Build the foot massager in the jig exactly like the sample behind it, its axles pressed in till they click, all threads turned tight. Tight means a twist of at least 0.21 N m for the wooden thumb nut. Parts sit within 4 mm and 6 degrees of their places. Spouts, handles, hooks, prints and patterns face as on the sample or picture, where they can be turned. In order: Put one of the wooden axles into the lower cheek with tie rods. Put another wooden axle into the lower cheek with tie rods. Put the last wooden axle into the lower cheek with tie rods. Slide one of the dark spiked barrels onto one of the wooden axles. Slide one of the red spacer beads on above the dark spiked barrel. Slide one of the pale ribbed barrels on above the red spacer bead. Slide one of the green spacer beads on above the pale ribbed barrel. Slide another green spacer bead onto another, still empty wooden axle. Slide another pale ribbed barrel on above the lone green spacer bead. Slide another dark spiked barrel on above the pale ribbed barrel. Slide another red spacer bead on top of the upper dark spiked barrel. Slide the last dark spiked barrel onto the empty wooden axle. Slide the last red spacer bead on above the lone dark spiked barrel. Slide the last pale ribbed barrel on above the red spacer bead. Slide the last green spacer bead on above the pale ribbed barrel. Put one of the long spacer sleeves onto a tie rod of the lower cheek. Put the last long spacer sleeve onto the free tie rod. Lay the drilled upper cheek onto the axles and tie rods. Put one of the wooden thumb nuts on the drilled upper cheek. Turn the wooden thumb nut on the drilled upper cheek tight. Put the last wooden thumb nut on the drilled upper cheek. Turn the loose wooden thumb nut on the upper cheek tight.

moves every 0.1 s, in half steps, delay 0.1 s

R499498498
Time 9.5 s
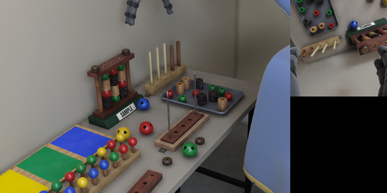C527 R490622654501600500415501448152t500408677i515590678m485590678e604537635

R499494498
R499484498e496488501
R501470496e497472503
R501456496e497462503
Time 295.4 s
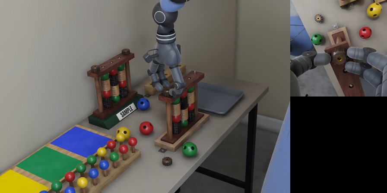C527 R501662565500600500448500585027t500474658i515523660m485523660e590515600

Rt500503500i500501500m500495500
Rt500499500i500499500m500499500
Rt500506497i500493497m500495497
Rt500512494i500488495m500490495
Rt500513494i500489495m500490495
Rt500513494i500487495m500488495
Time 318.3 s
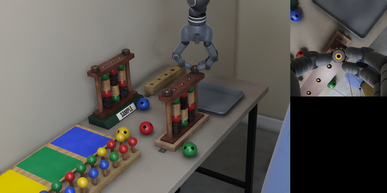C527 R527658601497599513600504494020t500476659i515521661m485517659e624527624

R499508498i500488493e499504504
Re502500501
hold
hold
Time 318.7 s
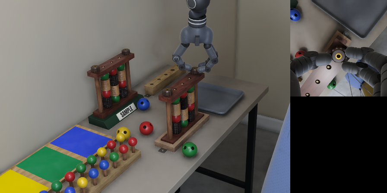C527 R527659601497599513600504494020t500476659i515521660m485517660e623527624

hold
Rt500505498i500494497m500498499
Rt500499500i500499500m500499500
Rt500498500i500501500m500502500
Rt500497500i500503500m500503500
Rt500496500i500505500m500505500
Rt500493500i500508500m500510500
Rt500496500i500506500m500509500
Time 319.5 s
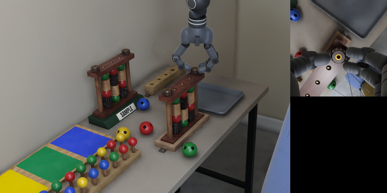C527 R527660601497599513600504494026t500473659i515523660m485520660e623528625

hold
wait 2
R499498498
hold
hold
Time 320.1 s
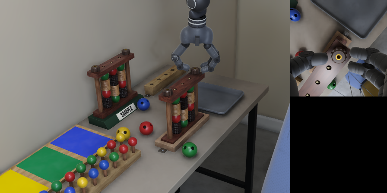C527 R527660601497599513600504494037t500469659i515529661m485529660e623527624

hold
R499496498494500500500e512522522
R497496503480502495500e523552548
R499498504478480493500
R501500502488440495500
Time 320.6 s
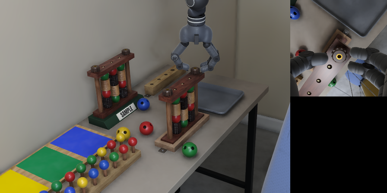C527 R527659601499600507600502493037t500469659i515529661m485529660e625532629

R501496496498414499500
R500496494502406499500
R501498496502404499500e498490494
R501498498499406498500
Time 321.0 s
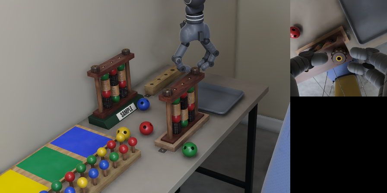C527 R527659602500600501588500547037t500469659i515529661m485529660e627534630

R501498498499406498500e500490492
R501498498502404499500
R501496498502404501500e504490491
R501498498500404500500
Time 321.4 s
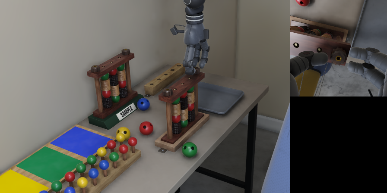C527 R527660602500600501536499593037t500469659i515529661m485529660e626531628

R501502498499406498500e498492492
R499502498500404500500
R499500498502426499500
R501498498502464499500
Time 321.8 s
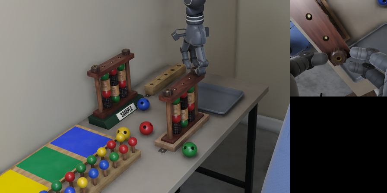C527 R527660602500600500465500594037t500469659i515529661m485529660e626528626

R499498496500492500500
hold
hold
R501498498t500508500i500494500m500495501
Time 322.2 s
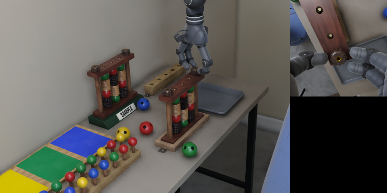C527 R527660602500600501451500587037t500469659i515529661m485529660e626528625

hold
Ri500494500m500495500
R501498498500506500500t500498500i500494500m500494500
R501498498500540500500i500498500m500494500e503520520
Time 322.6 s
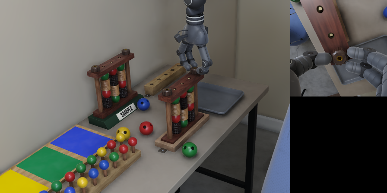C527 R528661602500600501451500587026t500476659i515524661m485524661e626528625

R499500498500576500500i500500499m500495499
R499500498500592500500m500494499
R499500496500596500500m500495500e504518514
R499498496501596502500t500503499i500499500m500499500
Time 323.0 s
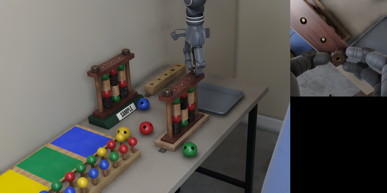C527 R528661602500600501496499600025t500472659i515522660m485518660e626532629

R501498496501596502500t500507497i500496499m500497498e504516514
R499498496500594500500t500511495i500493497m500493495
R499498498500596500500t500511495i500492497m500493496e499516513
R500498500500596500500t500512495i500491496m500494497
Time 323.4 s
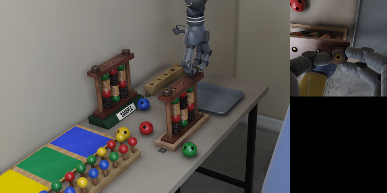C527 R528661602500600501563499578021t500474658i515521660m485515659e626535631

R502498499498596501500i500491497m500494498e505518513
R501498498499596502500
R501498498501596502500t500511495e504516514
R500500500500596500500
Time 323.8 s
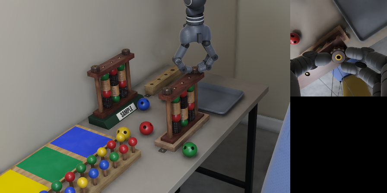C527 R528661601500600501599500517020t500475659i515521660m485515659e627538633

R500500500498596501500e503516512
R500500500498596501500
R502500499501596502500
R502500499501596502500e503516510
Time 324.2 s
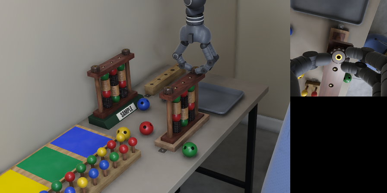C527 R527661602500600501589500455020t500476659i515522660m485515659e626540635

R501500498500596500500
R501500498500596500500e503516512
R502500499501598502500
R504500499501596502500e505516511
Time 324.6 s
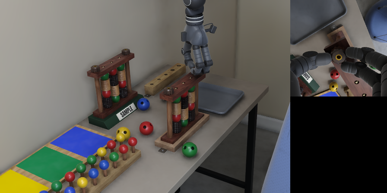C527 R527661601500600501529500404020t500476659i515522660m485515659e626543637

R502500499500596500500
R502500499500594500500e500514508
R502500499500596500500
R504500499500598500500i500489495m500493496e503514510
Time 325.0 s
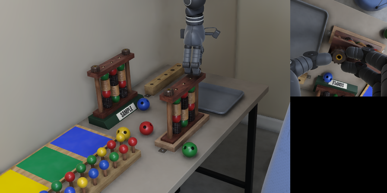C527 R527661602500600500459500409020t500476659i515522660m485515659e626546639

R502500499500596500500
R501500498500594500500e500514508
R501500498500596500500
R501500496500596500500e500512506
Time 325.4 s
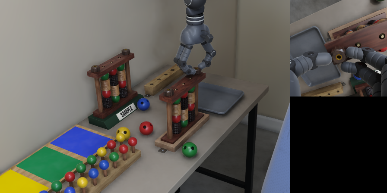C527 R528661602500600500409500460020t500476659i515522660m485515659e627548640

R499500496500596500500
R498500494502596499500
R498500494500592500500e498512507
R500500494500562500500
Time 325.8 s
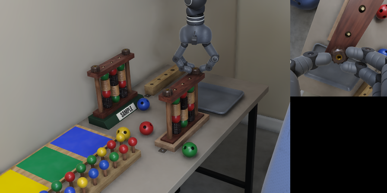C527 R528661602500600501405500531020t500476658i515522660m485515659e626551642

R500498494500526500500
Rt500509496
hold
Rt500508497i500491496m500494497
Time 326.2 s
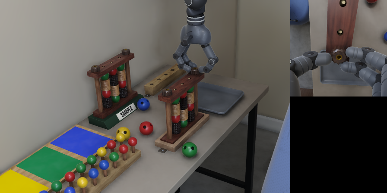C527 R528661602500600500418499557021t500476659i515522660m485515659e627551642

Rt500503499i500496499m500497499
Rt500499500i500501500m500501500
Rt500498500i500502500m500502500
Rt500497500i500503500m500504500
Rt500496500i500504500m500504500
Rt500493501i500506500m500513500
Rt500496500i500504500
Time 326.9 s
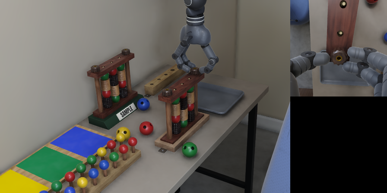C527 R528661602500600500417500556029t500472659i515526660m485520660e626551642

Rt500499500m500508501
Rm500502500
hold
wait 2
R499494496e503494495
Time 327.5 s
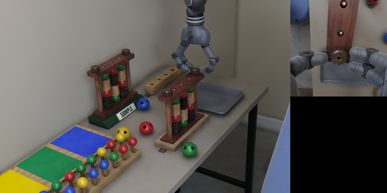C527 R528661602500600500417500556037t500469659i515529660m485529660e626551642

R501488496500498500500e507480488
R501488496502470499500e505468480
R499494498502434499500e504474484
R499498498500416500500
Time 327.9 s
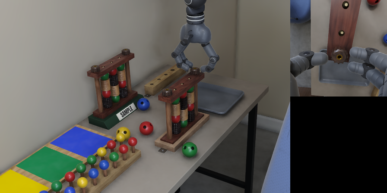C527 R528660602500600501412500548037t500469659i515529660m485529660e627546639

R500498500500410500500e505494497
R500498500502406499500
R499496496502406499500e498490494
R499498496501404498500
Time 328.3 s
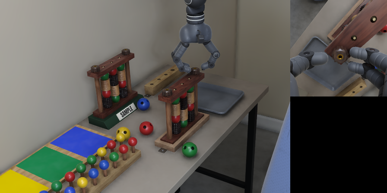C527 R528660602500600501401500484037t500469659i515529660m485529660e627543637

R499498496500406500500e500492494
R499498496500406500500
R499496496502406499500
R499498498502408499500
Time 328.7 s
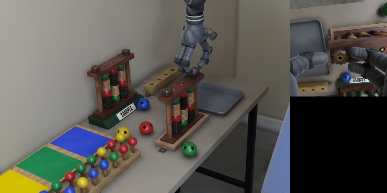C527 R527660602500600500436500423037t500469659i515529660m485529660e627541636

R497498497500408500500
R499498496500408500500
R499498496502406499500
R499496496502406499500e498490492
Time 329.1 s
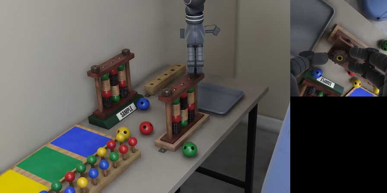C527 R527660602500600500501500400037t500469659i515529660m485529660e627540635

R499496496502406499500
R501496496502406499500e502490491
R501498496502406499500
R501498496502406499500e500490494
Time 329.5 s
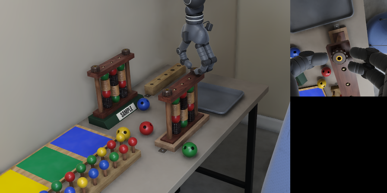C527 R527660602500600501559501419037t500469659i515529660m485529660e626538633

R499498496500406500500
R499496496500404500500e502490491
R501498498502406499500
R501496498502404499500e502488491
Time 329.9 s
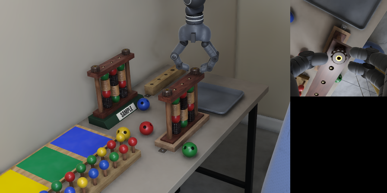C527 R527660601500600500599500487037t500469659i515529660m485529660e626535631

R501498496500406500500
R501498496500406500500e500490492
R501498498502406499500
R501496498502406499500
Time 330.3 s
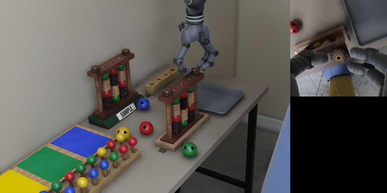C527 R527660601500600500583500555037t500469659i515529660m485529660e626532629

R501498498502406499500e502490491
R501500498500406500500
R501500496499406498500e499490490
R501500498502404499500
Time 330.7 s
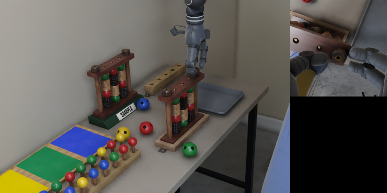C527 R527660601500600501535499594037t500469659i515529660m485529660e626529627

R501498498502404499500
R501498498500420500500e498492494
R499500498500456500500
hold
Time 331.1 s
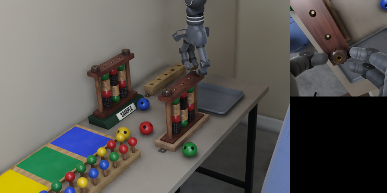C527 R528661601500600501460499592037t500469659i515529660m485529660e626526624

hold
hold
Rt500506500i500495500m500495501
hold
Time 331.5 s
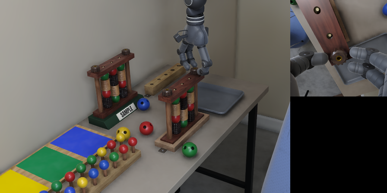C527 R528661602500600501455499589037t500470659i515529660m485529660e626526624

Ri500495500m500495500
Rt500503500i500495500m500494500
Rt500497500i500495500m500495500
Ri500495500m500495500
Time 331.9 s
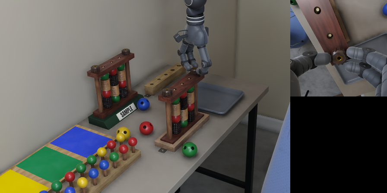C527 R528661601500600501455499590025t500475659i515523661m485522660e626526624

Ri500500499m500495499
Rm500495499
Rt500504499i500497499m500499499
Rt500511496i500491497m500494497
Rt500516492i500487494m500489494
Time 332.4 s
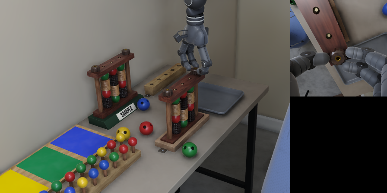C527 R528661602500600501456499590025t500472659i515521660m485518660e626526624

Rt500513494i500488495
Rt500514493i500487494m500488494
Rt500516492i500485493m500486493
R501498496500514500500t500517491i500483492m500485492e502518514
R501498496500552500500
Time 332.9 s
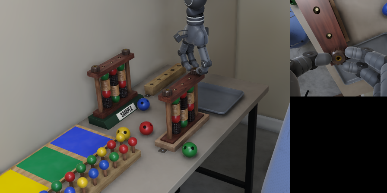C527 R528661602500600501456499590021t500476658i515520660m485518660e626526624

R501498496500582500500i500483491
R501498496500594500500t500517490
R501498496498596501500
R499498496498594501500e502518516
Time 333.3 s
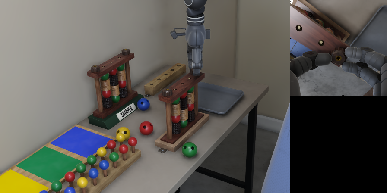C527 R528661601500600501515499599021t500476658i515520660m485518660e626530628

R499498496500594500500
R499498496500594500500e501516512
R501498498498594501500
R501498498498594501500e504516514
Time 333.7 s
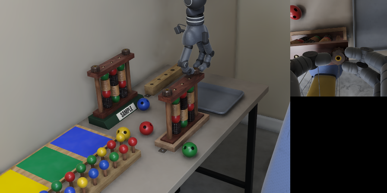C527 R528661601500600501576499565021t500475659i515520660m485518660e626533630

R499498498500596500500
R499498498500594500500
R499498498501596502500e503518512
R499498498501594502500
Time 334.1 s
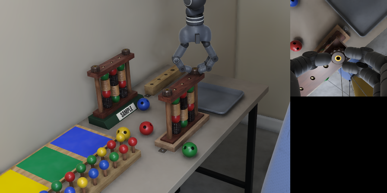C527 R527661601500600501600500499021t500475659i515520660m485517660e626537633

R499498498500594500500e501516512
R499498498498594501500
R499498498498596501500e503514512
R499498498501594502500
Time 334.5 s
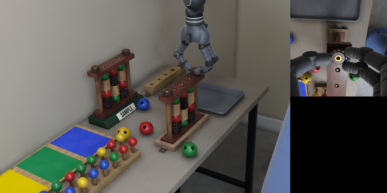C527 R527661601500600500575500434021t500475659i515520660m485517660e626540634

R501498498501594502500e503514510
R501498498500594500500
R500498500500596500500e501516510
R500498500500594500500
